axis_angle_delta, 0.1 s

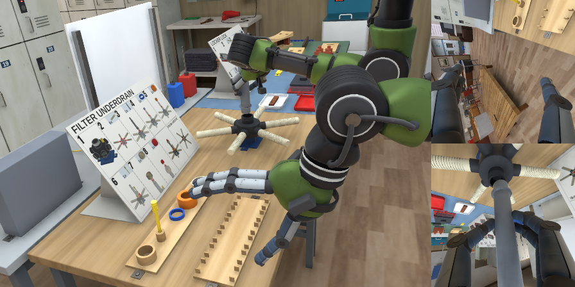R 446 -487 205, 39 -58 -71, 83 56 1, 24, tips 0 -19 144, 12 22 146, -12 20 146. L 356 224 246, 83 1 -56, -56 0 -83, 126, tips 0 75 145, 12 -74 147, -12 -74 147. Base. Camera 257 630 590, 24 -86 -45, -97 -22 -10

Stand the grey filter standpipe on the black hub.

right position: -0.2 -1.1 -0.4; rotation: -0.23 0.12 -0.97 1.4; gripper: 0.9; thumb: 0.0 2.1 -0.9; index: 0.0 -2.1 -0.8; middle: 0.0 -1.8 -0.7
left position: 0.0 0.0 0.0; index: 0.0 0.0 0.0; middle: 0.0 0.0 0.0
base: 0.0 0.0 0.0
